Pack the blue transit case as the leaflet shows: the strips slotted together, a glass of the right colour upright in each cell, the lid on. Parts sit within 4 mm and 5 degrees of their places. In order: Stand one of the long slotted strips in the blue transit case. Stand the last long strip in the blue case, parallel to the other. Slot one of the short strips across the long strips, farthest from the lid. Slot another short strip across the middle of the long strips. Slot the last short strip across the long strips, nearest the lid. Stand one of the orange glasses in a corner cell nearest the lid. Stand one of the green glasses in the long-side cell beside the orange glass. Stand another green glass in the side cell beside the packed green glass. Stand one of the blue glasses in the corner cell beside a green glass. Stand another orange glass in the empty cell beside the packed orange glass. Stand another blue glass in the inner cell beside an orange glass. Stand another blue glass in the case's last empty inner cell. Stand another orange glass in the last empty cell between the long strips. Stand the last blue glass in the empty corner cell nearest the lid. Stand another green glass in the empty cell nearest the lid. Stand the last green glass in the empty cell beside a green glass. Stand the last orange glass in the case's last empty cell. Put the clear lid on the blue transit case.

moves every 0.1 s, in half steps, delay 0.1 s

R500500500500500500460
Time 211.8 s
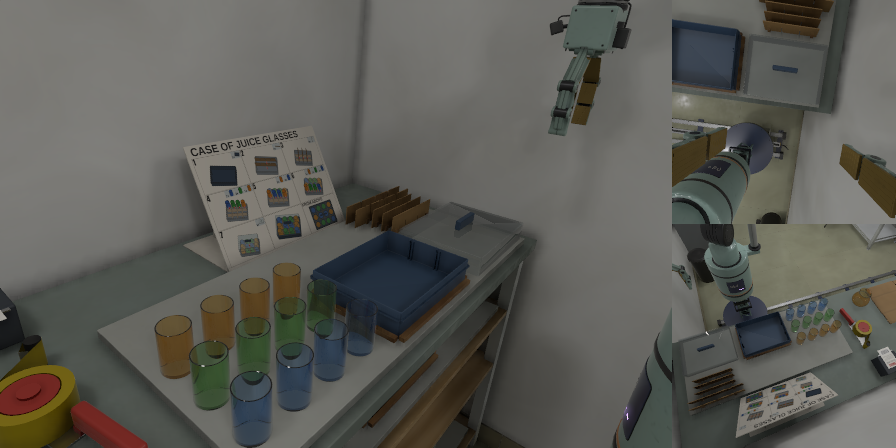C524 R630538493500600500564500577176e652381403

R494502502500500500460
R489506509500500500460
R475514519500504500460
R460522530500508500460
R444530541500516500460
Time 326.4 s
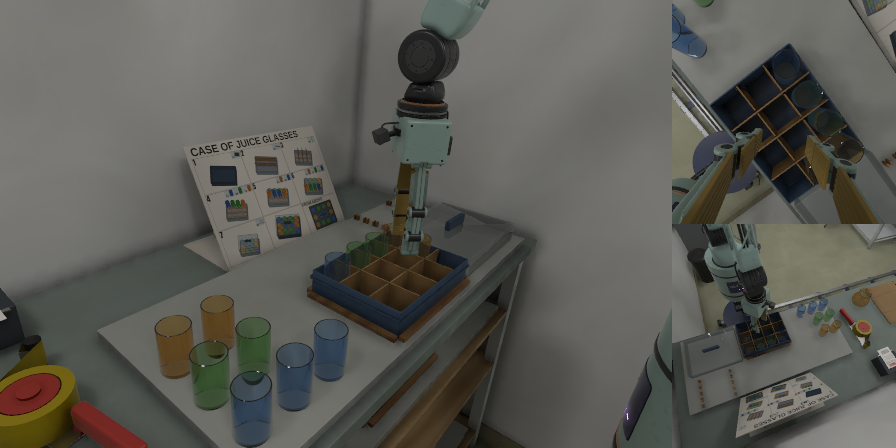C524 R539588451500600502491498600077e590401421

R443502396
R441502397
R442502399
R442502399
R442502399
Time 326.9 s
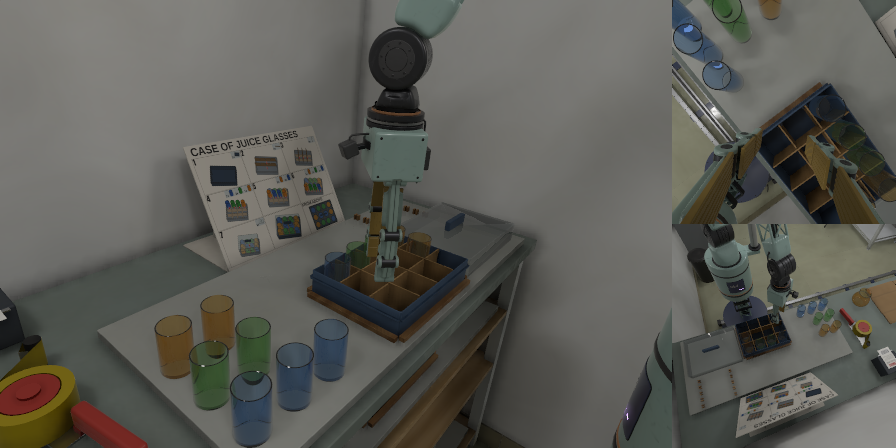C524 R524588425501600502491498600077e581402405

R444502398
R444502398
R444502404
R451504414
R463508433
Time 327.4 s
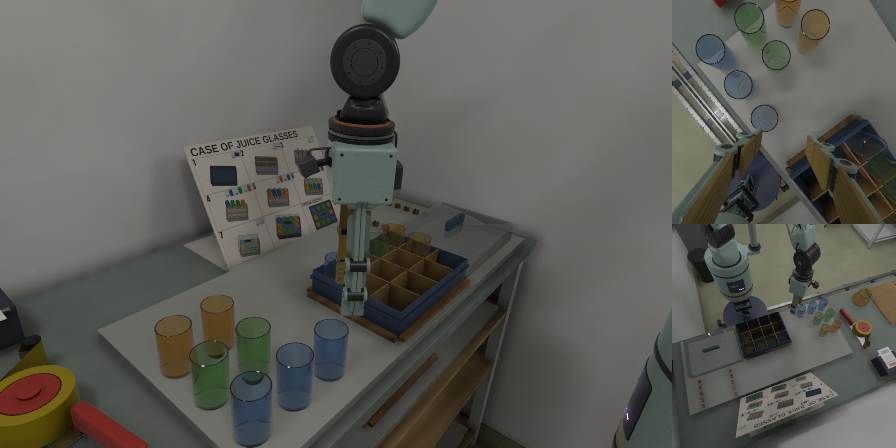C524 R510588400500600502491498600077e573404390

R474512453
R485514474
R493514488
hold
R500504500
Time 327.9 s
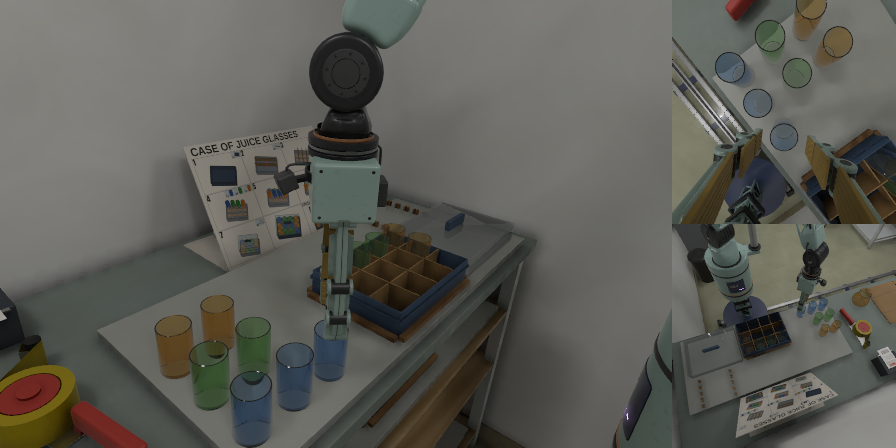C524 R505591391500600501490499600077e568407384

hold
hold
hold
R500506500
R498516501
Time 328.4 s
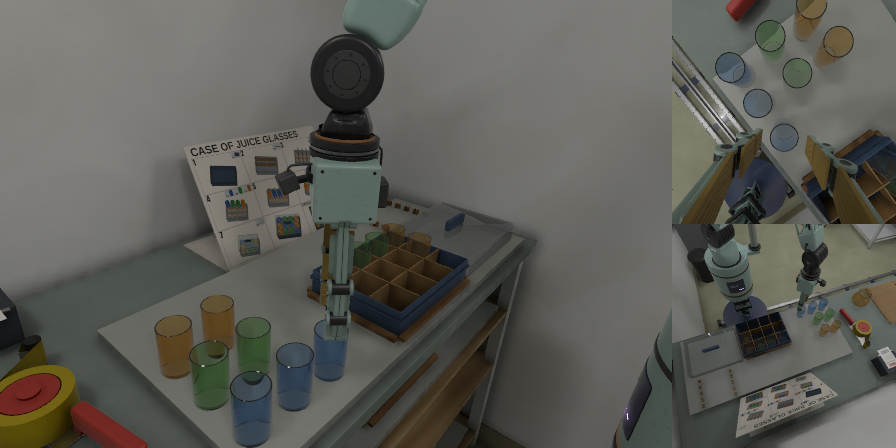C524 R505592391500600500490500600077e568407385

R498530501
R498538501
R500534500
R500526500500500500500
R500514500
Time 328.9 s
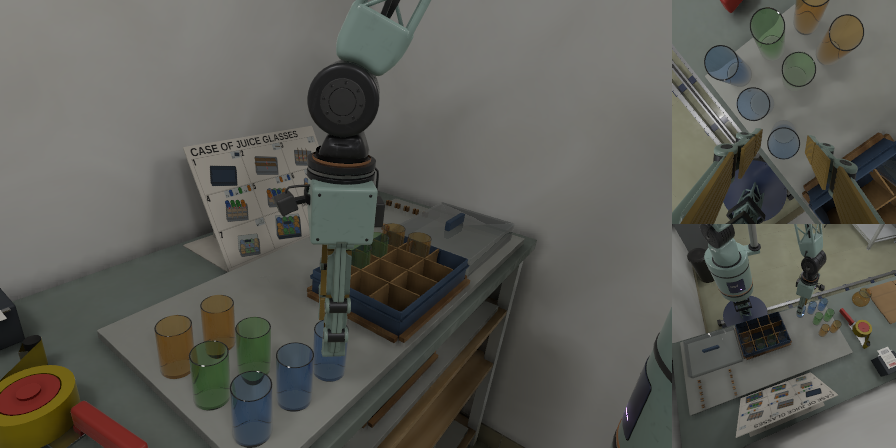C524 R505599391500600500490500600077e562411386

R500508500
hold
hold
hold
R500500500500500500466
hold
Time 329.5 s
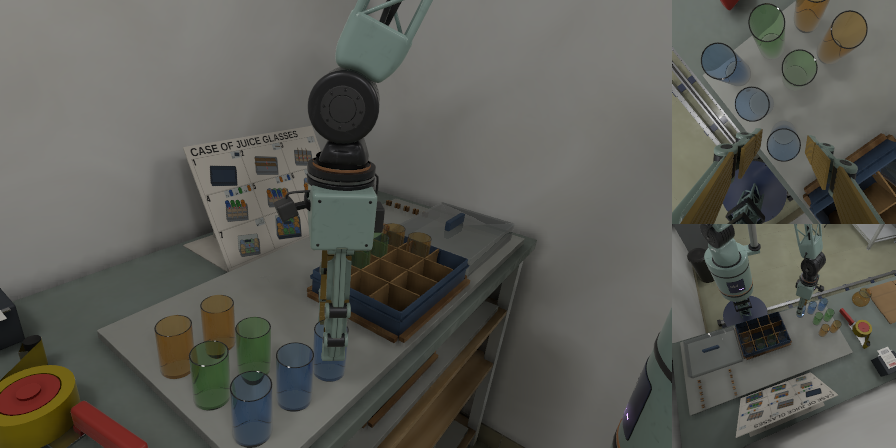C524 R505601391500600500490500600077e560412386

hold
hold
hold
hold
R500496500
R500486500
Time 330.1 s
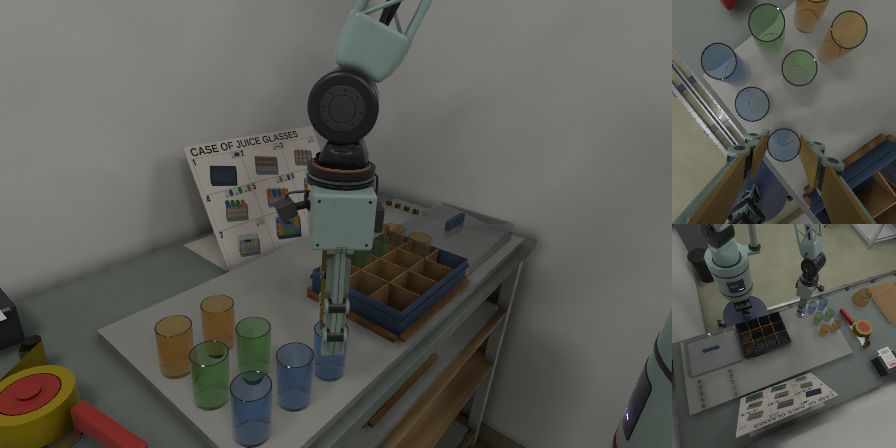C524 R505601391500600500490500600052e560412386

R500468500
R501448502
R507428510
R515414524
R523414545
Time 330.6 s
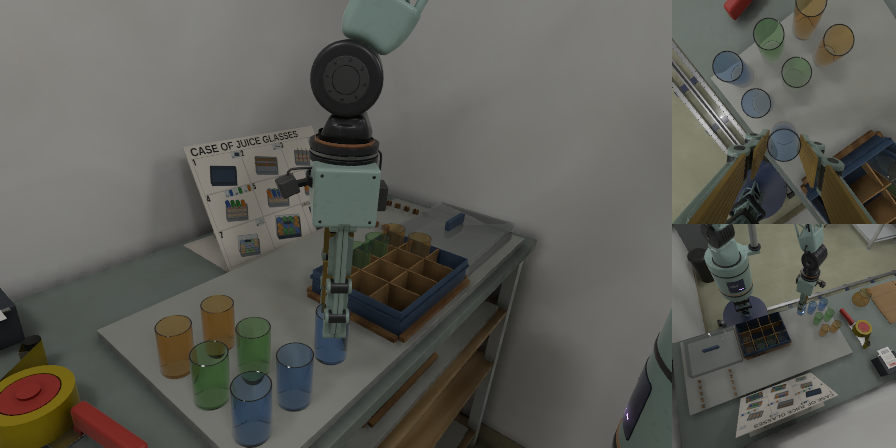C524 R505591392499600500490500600052e568406385

R534430566
R541456582
R548476593
R549492596
R552498597
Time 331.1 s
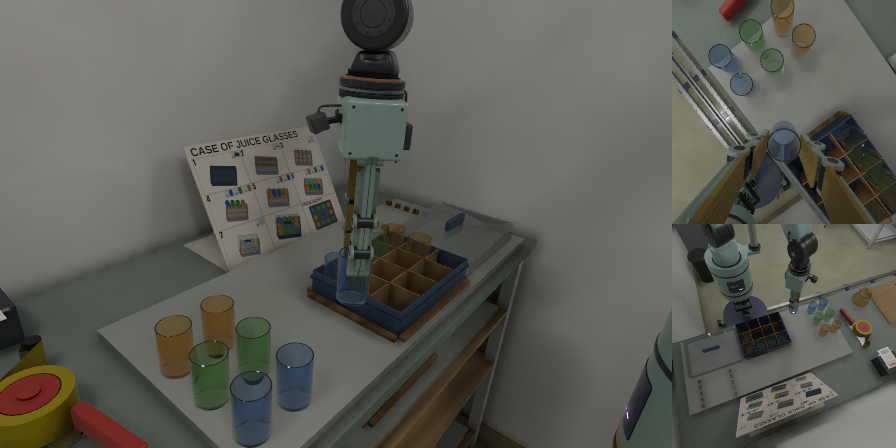C524 R514575409499600499490501600052e586397394

R552500597
R552502597
R553502599
R553502599
R552502597
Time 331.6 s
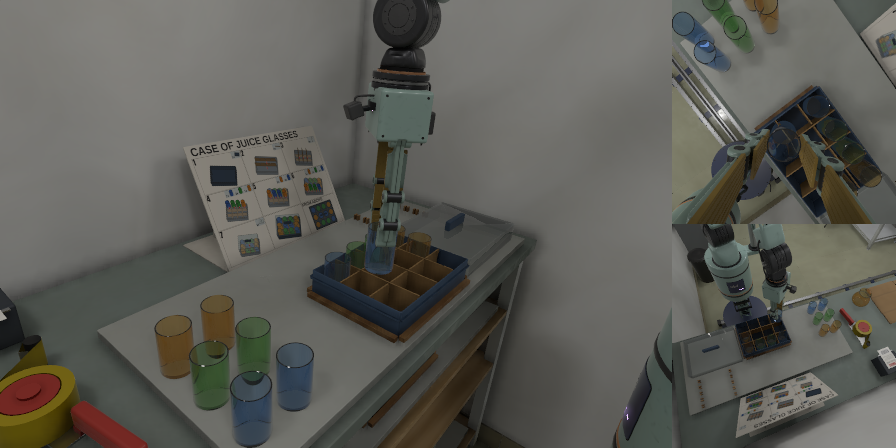C524 R527575434499600498490502600052e593396406

R552502597
R548502588
R543504575
R531510558
R522512541
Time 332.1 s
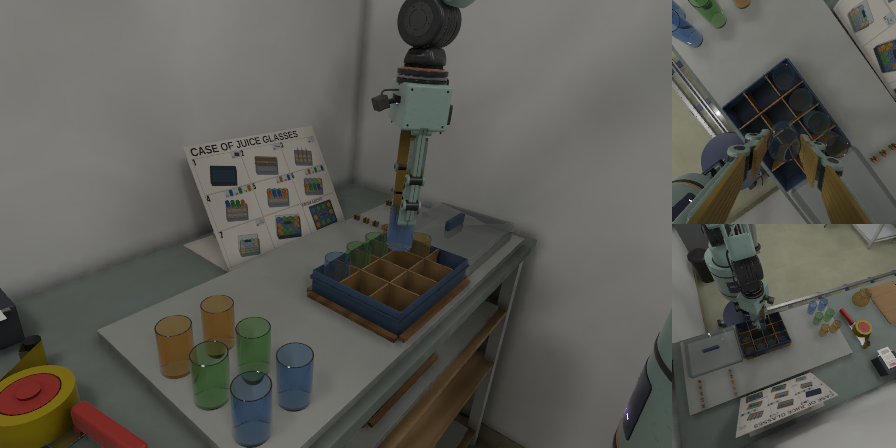C524 R540575457499600498490502600052e599396418

R512512523
R507510510
R502506504
hold
hold
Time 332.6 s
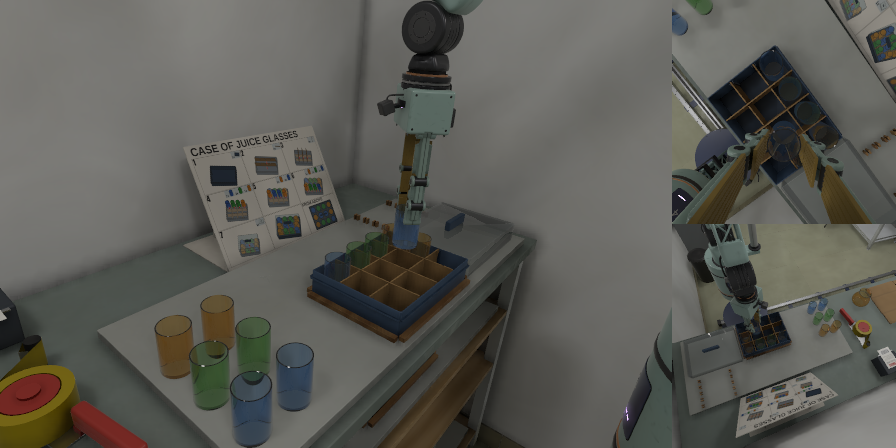C524 R543577463500600500490500600052e598397421

R500508500
R502518499
R502536499
R502550499
R499562503
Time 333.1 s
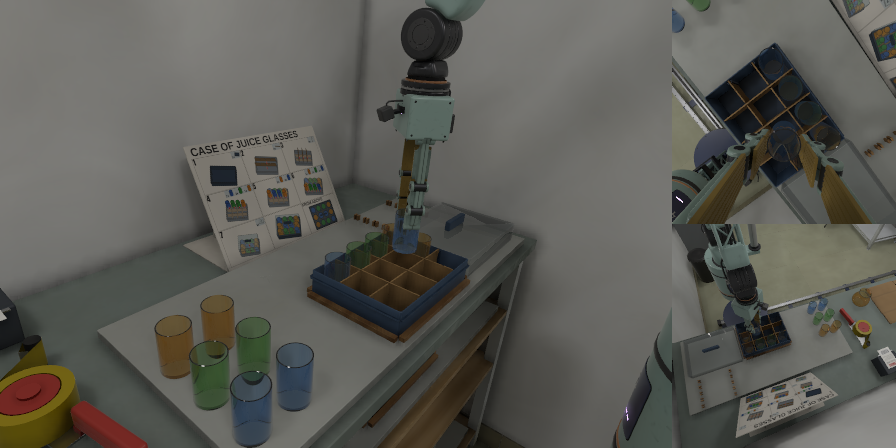C524 R543581463500600500490500600052e596399423

R499564503
R500558500
R501548497
R502532499
R500520500
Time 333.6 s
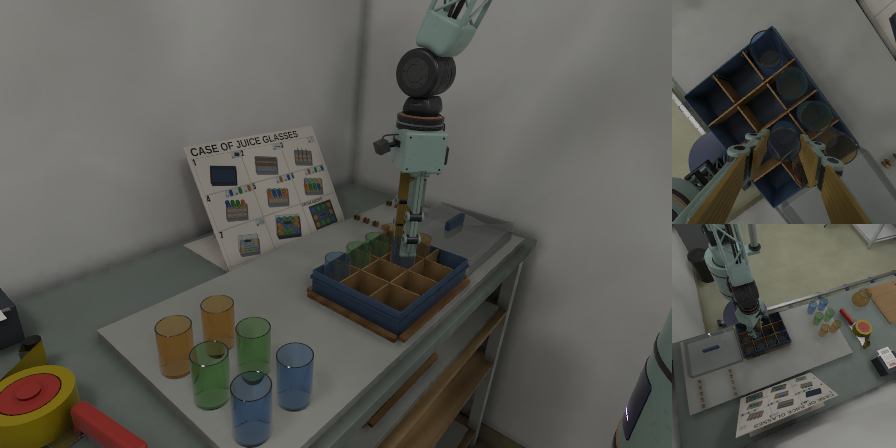C524 R543597463500600500490500600052e585407431

R500510500
R500504500
R500502500
hold
hold
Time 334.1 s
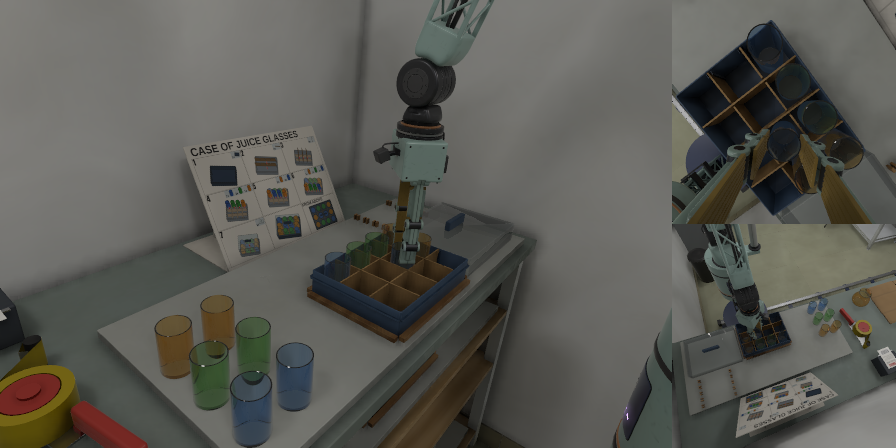C524 R543600463500600500490500600052e583409433

R500502500500500500524
hold
hold
hold
hold
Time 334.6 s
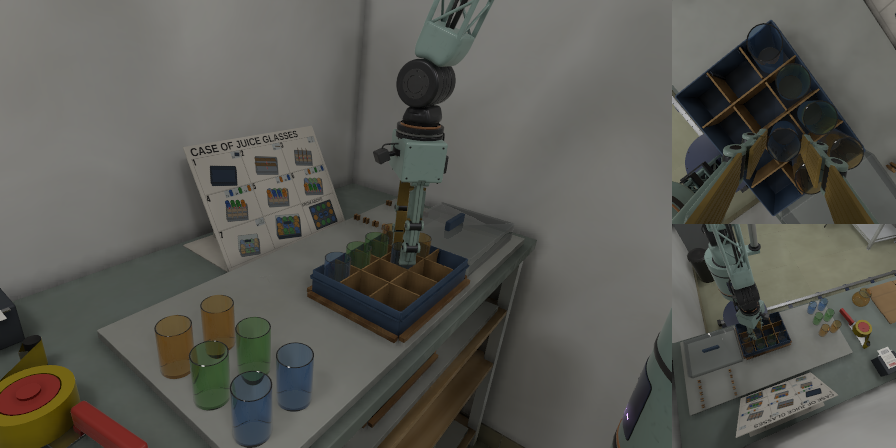C524 R543600463500600500490500600067e583409433

hold
R500494500
R500486500
R498470496
R495452493
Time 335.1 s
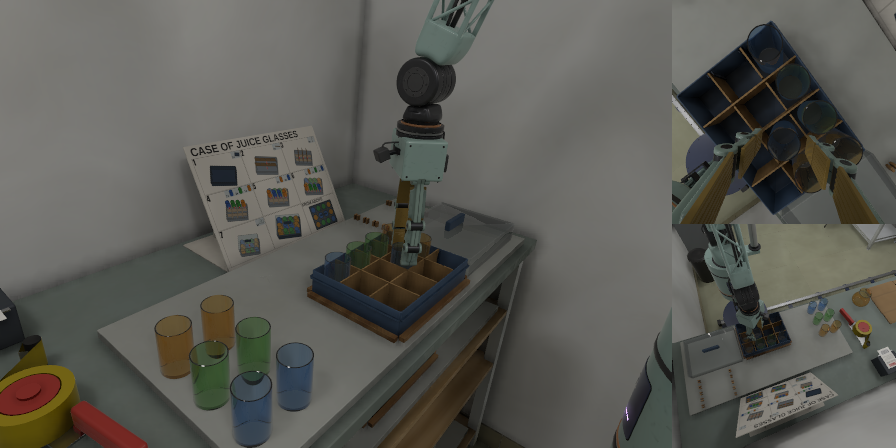C524 R543599463500600500490500600077e584408432

R484448472
R467460442
R452480416
R445492406
R445500406
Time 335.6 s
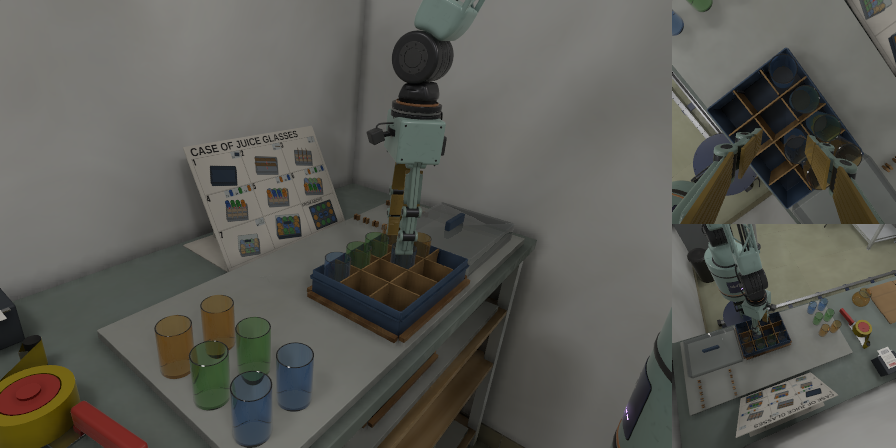C524 R537589452500600501491499600077e587402420

R445502406
R447502405
R446500403
R444500404
R444500404
